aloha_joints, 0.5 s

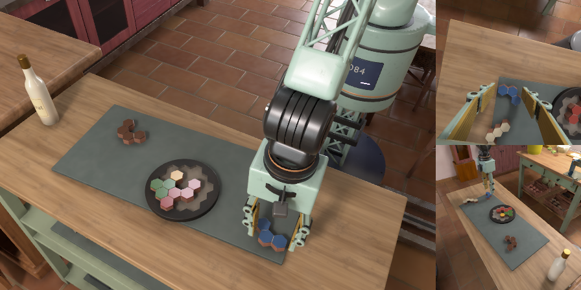R joints 0 51 88 0 41 -6, 904 -6 76, 0 0 -100, 11 -99 0, 79. Torso joints 158. Camera 1307 82 787, -59 -33 -74, -49 87 0
[0.006, 0.882, 1.538, -0.003, 0.723, -0.110, 0.45, 0.158]

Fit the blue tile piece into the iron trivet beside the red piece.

[0.007, 0.902, 1.546, 0.001, 0.692, -0.111, 0.45, 0.158]
